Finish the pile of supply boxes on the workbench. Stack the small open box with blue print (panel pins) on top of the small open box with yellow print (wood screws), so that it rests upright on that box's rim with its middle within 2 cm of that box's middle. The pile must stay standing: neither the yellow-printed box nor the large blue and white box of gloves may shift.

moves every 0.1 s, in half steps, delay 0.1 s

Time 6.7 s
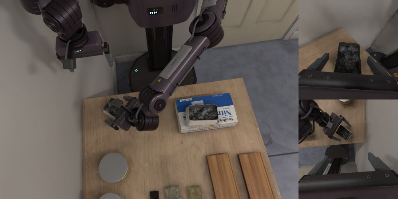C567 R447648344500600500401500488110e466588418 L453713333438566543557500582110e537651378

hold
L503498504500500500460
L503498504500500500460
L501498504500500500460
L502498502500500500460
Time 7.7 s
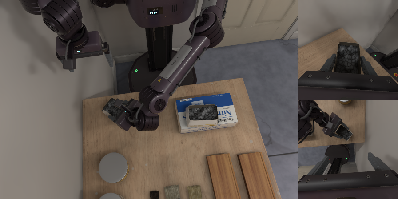C567 R447648344500600500401500488110e466588418 L453713333438566543557500582067e537651378

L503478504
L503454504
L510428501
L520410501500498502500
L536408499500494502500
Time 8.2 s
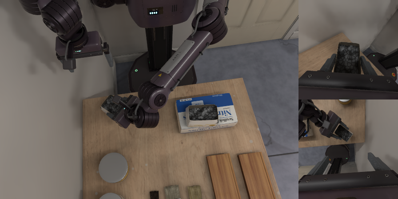C567 R446648344500600500401500488110e466588418 L454699332438566542557500582067e541643378

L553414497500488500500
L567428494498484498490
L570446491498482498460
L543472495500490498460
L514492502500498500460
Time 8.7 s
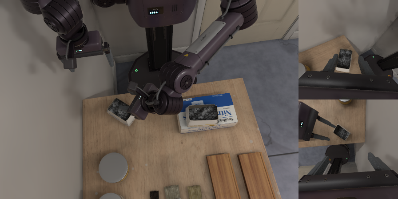C567 R447648344500600500401500488110e466588418 L469682330434567533545500589047e559632380

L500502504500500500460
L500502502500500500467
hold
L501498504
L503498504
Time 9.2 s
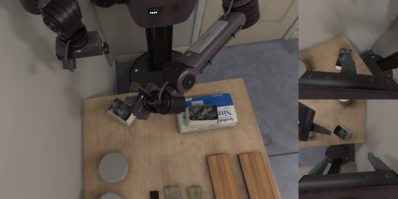C567 R447648344500600500401500488110e466588418 L469683330434567533546500589000e559632380

L502504502500500500540
L499522496500504500540
L497536494498506500540
L495540491498508498540
L497540492498508498540
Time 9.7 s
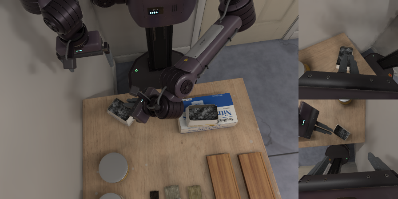C567 R447648344500600500401500488110e466588418 L468691328437568536550500587028e554635379

L497540494498508498540
L499540494498508498540
L499540494500508500540
L500532496500504500540
L500518500498502500532
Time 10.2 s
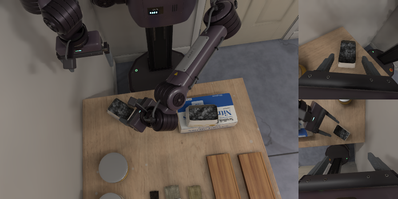C567 R447648344500600500401500488110e466588418 L467701326440569540555500583093e546642377

hold
L503498504500500500500
hold
hold
L489512511
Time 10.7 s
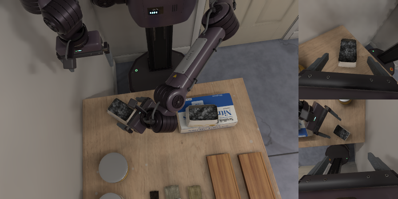C567 R447648344500600500401500488110e466588418 L467701326440569540556500583110e546642377

L475528521
L466538528
L466540528
L473534523
L482522518
